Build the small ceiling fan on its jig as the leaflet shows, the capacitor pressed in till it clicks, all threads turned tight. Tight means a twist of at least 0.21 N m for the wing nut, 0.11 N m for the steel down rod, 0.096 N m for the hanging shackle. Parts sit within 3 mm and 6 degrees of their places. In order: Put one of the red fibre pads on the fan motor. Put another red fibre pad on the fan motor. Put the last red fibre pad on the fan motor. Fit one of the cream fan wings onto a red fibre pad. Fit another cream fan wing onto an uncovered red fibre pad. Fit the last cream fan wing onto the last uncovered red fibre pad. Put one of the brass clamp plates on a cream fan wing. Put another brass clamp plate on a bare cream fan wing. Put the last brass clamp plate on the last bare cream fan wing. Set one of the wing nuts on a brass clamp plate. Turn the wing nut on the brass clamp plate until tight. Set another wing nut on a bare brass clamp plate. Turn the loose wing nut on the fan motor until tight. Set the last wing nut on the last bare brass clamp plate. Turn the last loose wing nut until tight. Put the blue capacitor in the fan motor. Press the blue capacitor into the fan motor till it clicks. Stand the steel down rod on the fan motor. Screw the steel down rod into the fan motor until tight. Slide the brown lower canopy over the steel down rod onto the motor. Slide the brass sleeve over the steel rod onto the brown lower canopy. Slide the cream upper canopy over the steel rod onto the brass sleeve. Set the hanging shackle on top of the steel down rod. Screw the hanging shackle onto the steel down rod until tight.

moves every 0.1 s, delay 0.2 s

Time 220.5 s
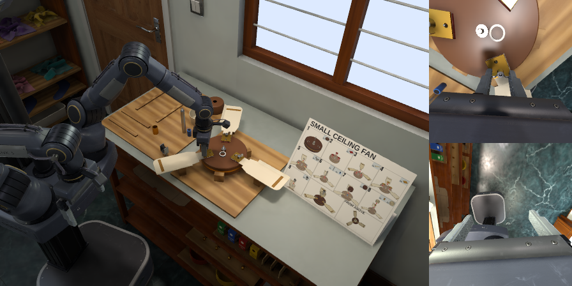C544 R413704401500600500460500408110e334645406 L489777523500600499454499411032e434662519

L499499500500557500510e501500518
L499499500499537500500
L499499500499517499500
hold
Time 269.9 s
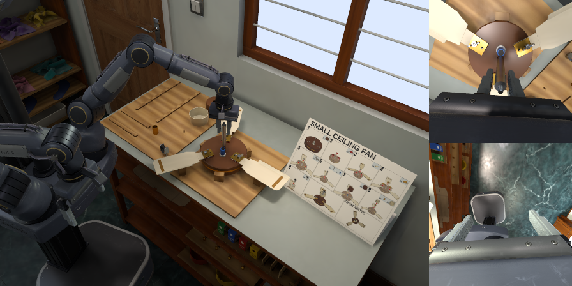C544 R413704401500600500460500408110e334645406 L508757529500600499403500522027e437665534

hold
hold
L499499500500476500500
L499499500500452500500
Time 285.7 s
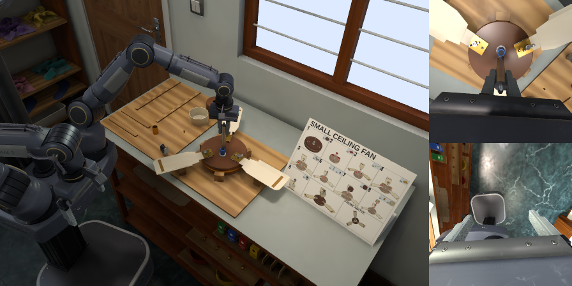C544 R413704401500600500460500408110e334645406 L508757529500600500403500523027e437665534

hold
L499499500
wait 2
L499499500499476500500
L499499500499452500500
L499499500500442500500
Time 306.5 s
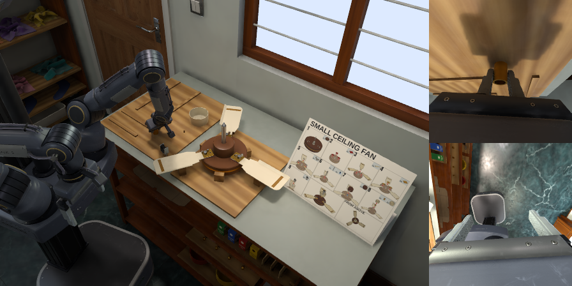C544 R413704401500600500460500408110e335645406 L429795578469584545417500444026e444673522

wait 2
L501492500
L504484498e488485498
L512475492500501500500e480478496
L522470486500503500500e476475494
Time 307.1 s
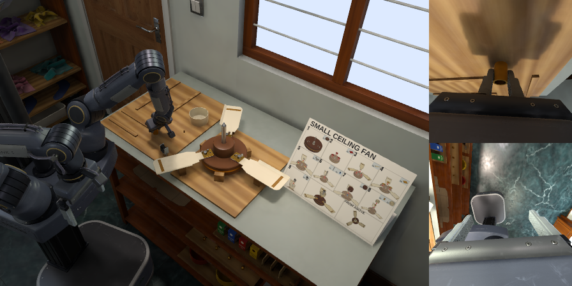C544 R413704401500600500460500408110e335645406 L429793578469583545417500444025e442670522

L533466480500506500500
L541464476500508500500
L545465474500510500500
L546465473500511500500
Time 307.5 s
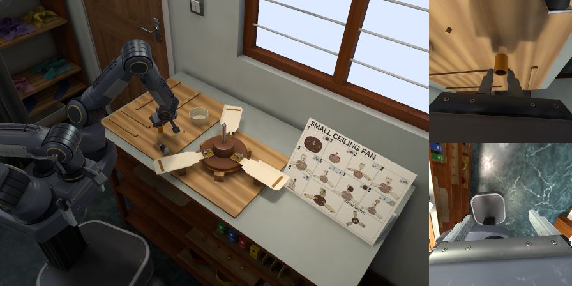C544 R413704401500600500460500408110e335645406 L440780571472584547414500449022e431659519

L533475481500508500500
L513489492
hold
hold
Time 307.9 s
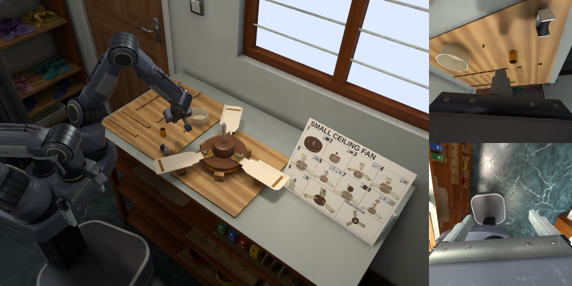C544 R413704401500600500460500408110e335645406 L456768562478584550408500460000e425655518

L495503503500499500540
L490507507500499500540
L482514512500497500540
L475519515500495500540
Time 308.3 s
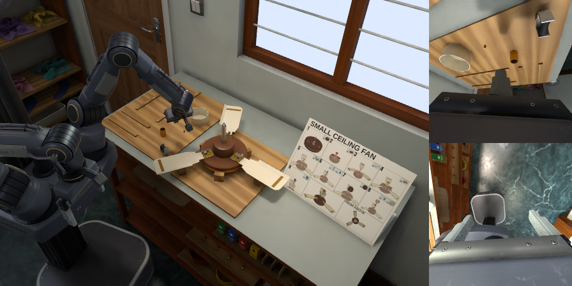C544 R413704401500600500460500408110e335645406 L455769562477584550409499459000e426656519

L472522517500494500540
L472523517500495499530
L476520515500496499500
L480517512500497500500
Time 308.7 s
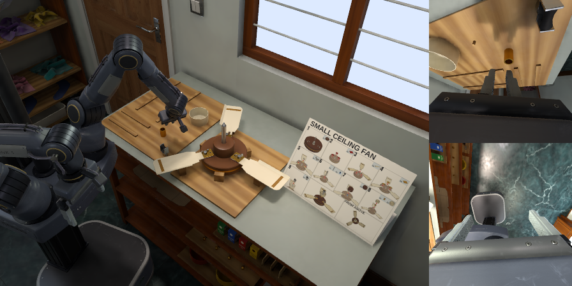C544 R413704401500600500460500408110e335645406 L445777569474584548412499453035e431659520

L488512508500498500500
L493509504
L497505502
hold
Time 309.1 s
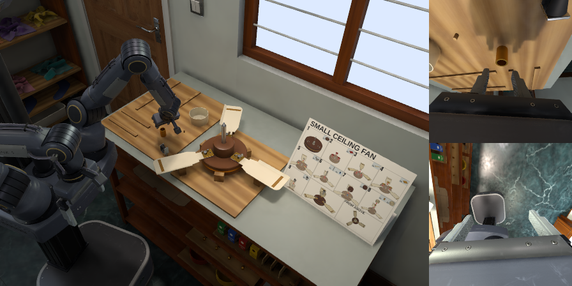C544 R413704401500600500460500408110e335645406 L438784573472584547414500450043e436663520

hold
hold
L499505500
L498512500
L499517500
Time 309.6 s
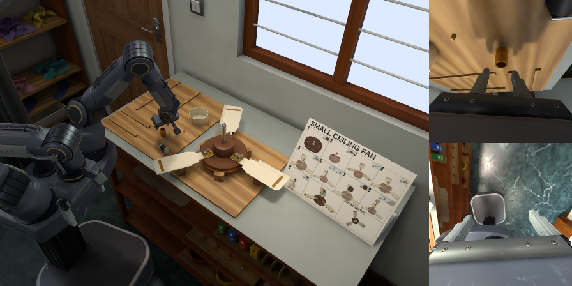C544 R413704401500600500460500408110e335645406 L438785573472584547414500450043e437665520

L499519500
L499516500
L499511500500500500460
L500505500500500500460
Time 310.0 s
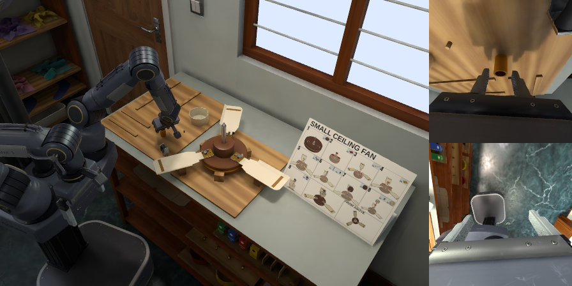C544 R413704401500600500460500408110e335645406 L438793573472584547414500450043e443671519

L499502500500500500460
hold
L499500500
L499500500500500500471
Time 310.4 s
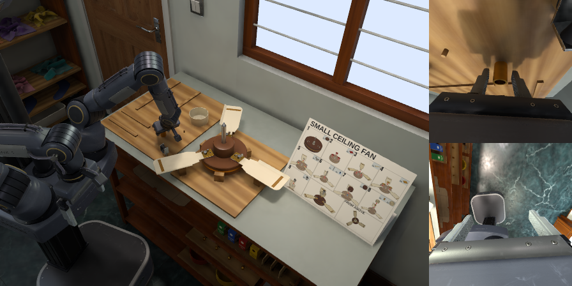C544 R413704401500600500460500408110e335645406 L438795573472584547414500450036e444673518

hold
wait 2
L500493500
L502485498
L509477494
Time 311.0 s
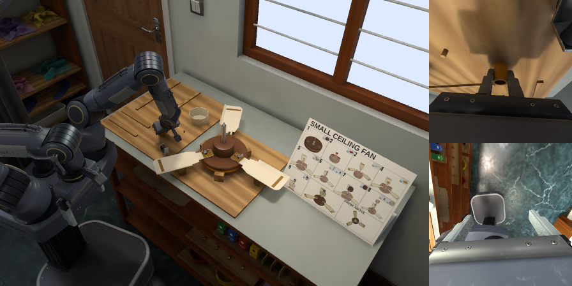C544 R413704401500600500460500408110e335645406 L438794573472583547414500450025e443672519

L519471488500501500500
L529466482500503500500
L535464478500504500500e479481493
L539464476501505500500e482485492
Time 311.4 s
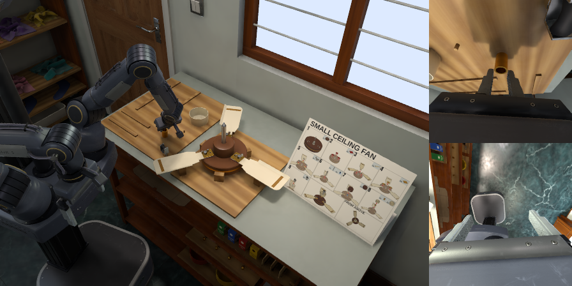C544 R413704401500600500460500408110e335645406 L444784570473584547413500451026e435663519

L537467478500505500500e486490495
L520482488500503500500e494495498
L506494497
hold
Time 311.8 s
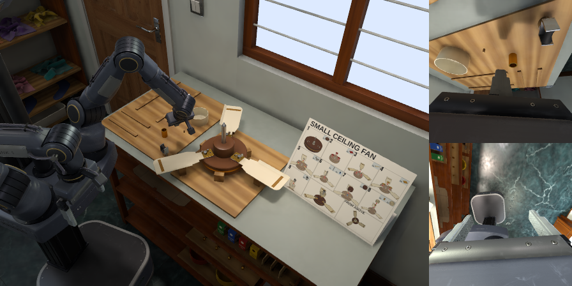C544 R413704401500600500460500408110e335645406 L459770560476584549410500457000e429658517

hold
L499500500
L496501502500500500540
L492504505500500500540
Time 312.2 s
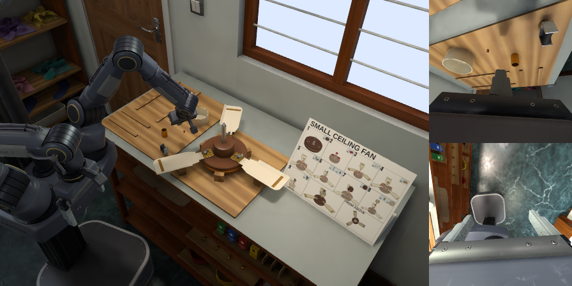C544 R413704401500600500460500408110e335644406 L460770560476584549410500457000e429658517

L485508509500499500540
L477513514500499500540
L471518517500499500536
L469520518500498499500
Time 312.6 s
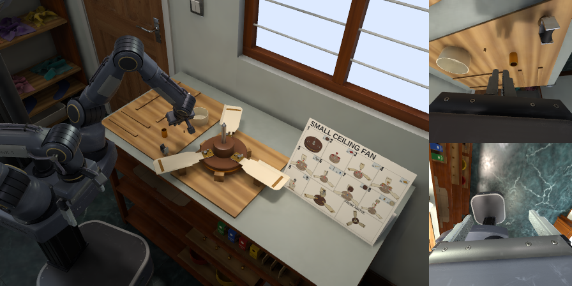C544 R413704401500600500460500408110e335644406 L454774564476584549410500456022e430658518

L471519517
L475516515
L482513511
L490510505
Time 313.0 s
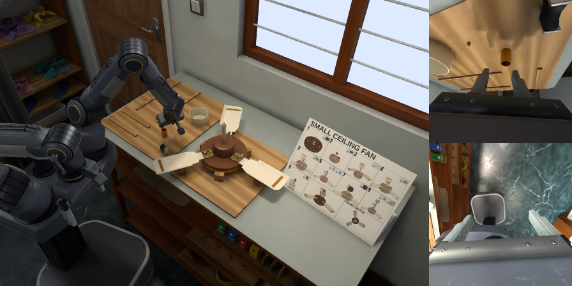C544 R413704401500600500460500408110e335644406 L441782571475584549411500454043e433661519

L495506502
hold
L499500501
hold
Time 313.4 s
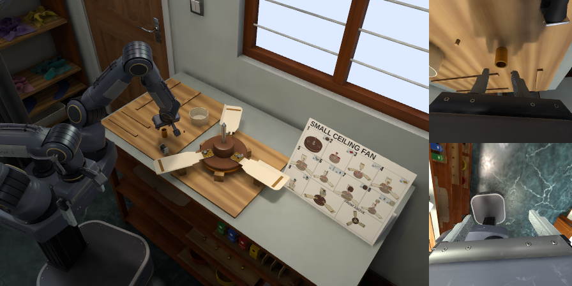C544 R413704401500600500460500408110e335644406 L440785572475584549411500454043e436664519

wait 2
L499505500500499500500
L499512500
L499518500
L499519500
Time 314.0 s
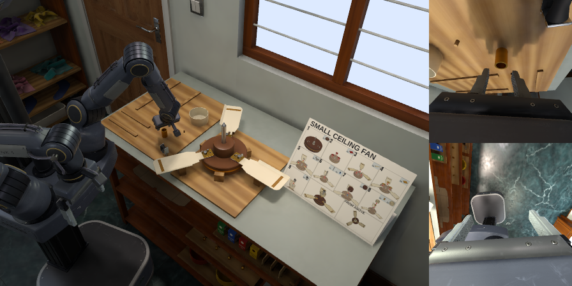C544 R413704401500600500460500408110e335644406 L440787572475584549411500454043e438666518

L499516500
L499511500500500500460
L499506500500500500460
L499502500499500500460
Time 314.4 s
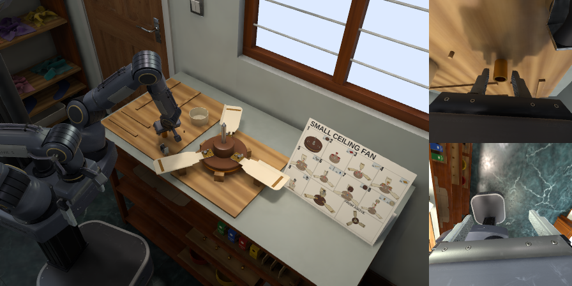C544 R413704401500600500460500408110e335644406 L440794572475584549411500454043e443672517

L499500500499500500462
hold
hold
hold
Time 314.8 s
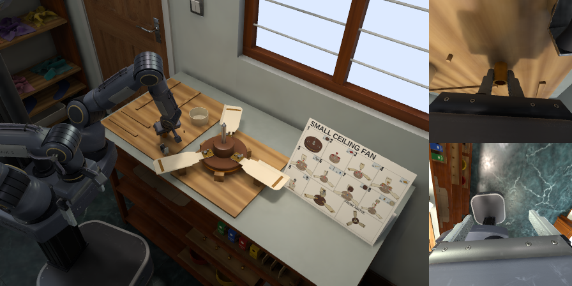C544 R413704401500600500460500408110e335644406 L440795572474584548411500454025e444673518

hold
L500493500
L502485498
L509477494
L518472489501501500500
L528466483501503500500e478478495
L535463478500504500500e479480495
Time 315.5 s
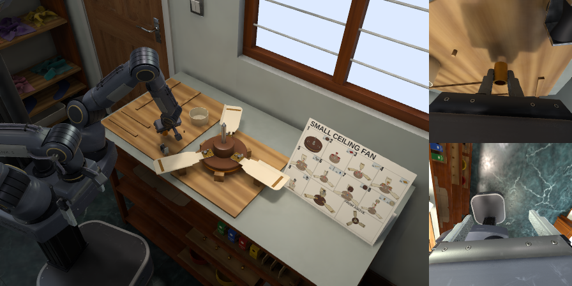C544 R413704401500600500460500408110e335644406 L444786570475584548411500454025e437665518

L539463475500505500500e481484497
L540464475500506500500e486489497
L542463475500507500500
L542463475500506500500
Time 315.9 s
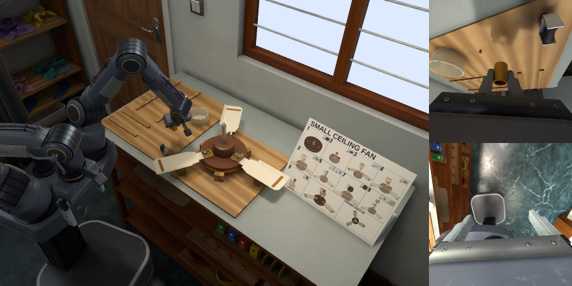C544 R413704401500600500460500408110e335645406 L460771560478584550408500461025e429658517

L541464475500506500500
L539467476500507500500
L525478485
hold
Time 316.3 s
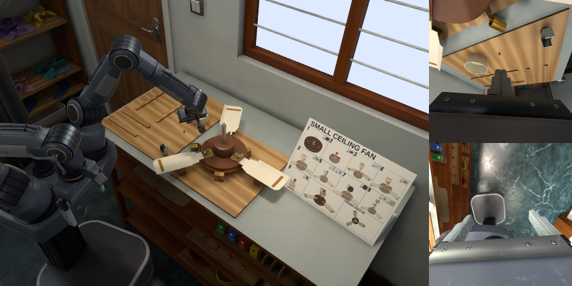C544 R413704401500600500460500408110e335644406 L475758550482584552405499468000e427657516

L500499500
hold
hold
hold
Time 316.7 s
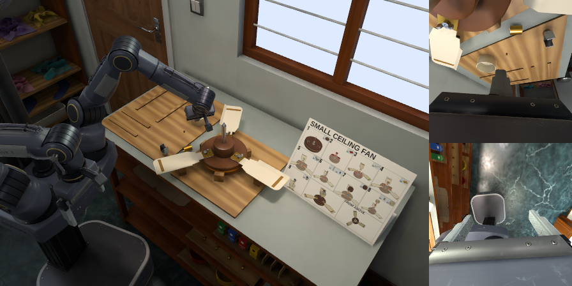C544 R413704401500600500460500408110e334644406 L480754548483584552404499471000e427657515

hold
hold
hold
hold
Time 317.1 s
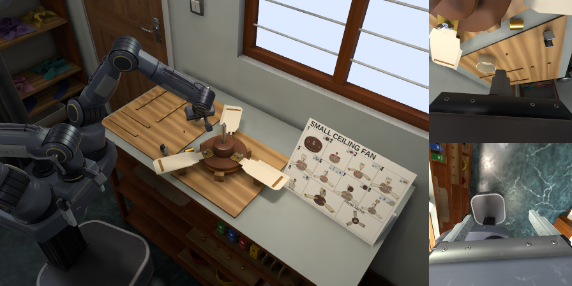C544 R413704401500600500460500408110e334644406 L480754548484584552404499471000e427657515

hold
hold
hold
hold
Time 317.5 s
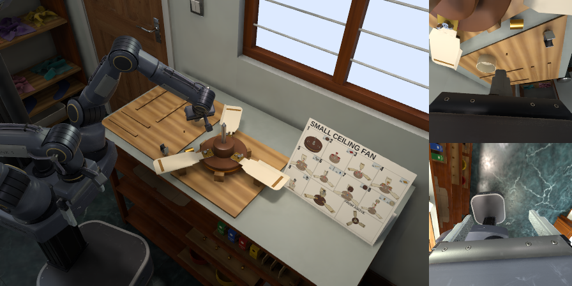C544 R413704401500600500460500408110e335644406 L480754548484584552404499471000e427657515

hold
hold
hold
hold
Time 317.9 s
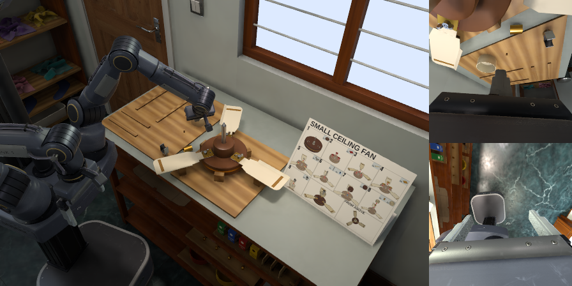C544 R413704401500600500460500408110e335644406 L480754548484584552404499471000e427657515

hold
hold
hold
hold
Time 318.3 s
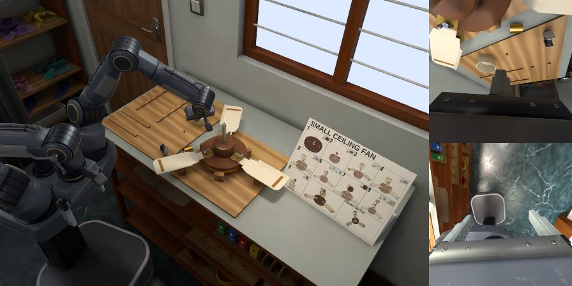C544 R413704401500600500460500408110e335644406 L480754548484584552404499471000e427657515

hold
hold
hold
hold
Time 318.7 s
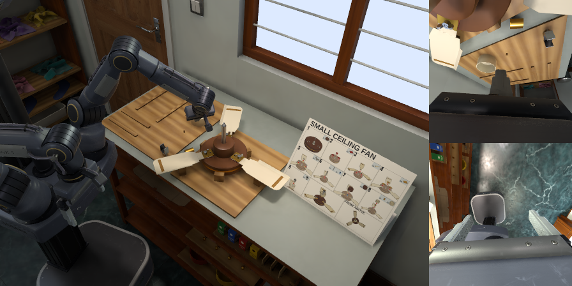C544 R413704401500600500460500408110e334644406 L480754548484584552404499471000e427657515

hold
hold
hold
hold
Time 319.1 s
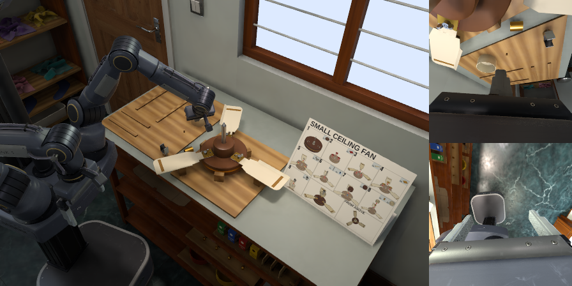C544 R413704401500600500460500408110e334644406 L480754548484584552404499471000e427657515

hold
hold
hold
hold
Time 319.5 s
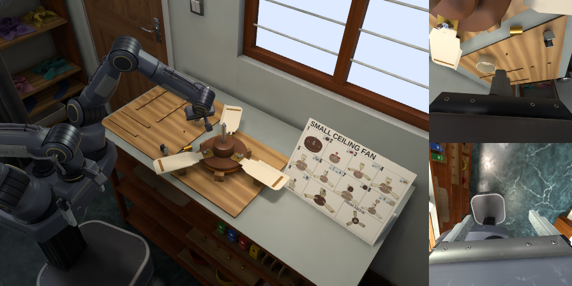C544 R413704401500600500460500408110e335644406 L480754548484584552404499471000e427657515

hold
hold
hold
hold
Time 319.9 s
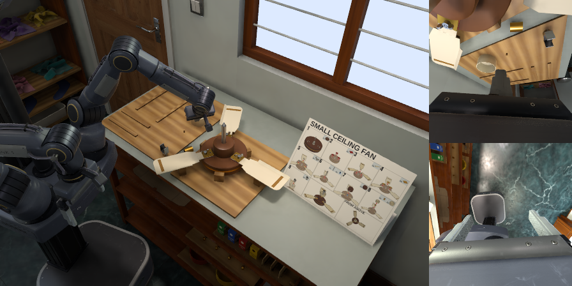C544 R413704401500600500460500408110e335644406 L480754548484584552404499471000e427657515

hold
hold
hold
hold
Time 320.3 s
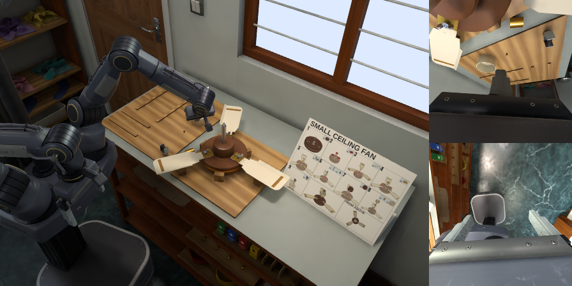C544 R413704401500600500460500408110e335644406 L480754548484584552404499471000e427657515

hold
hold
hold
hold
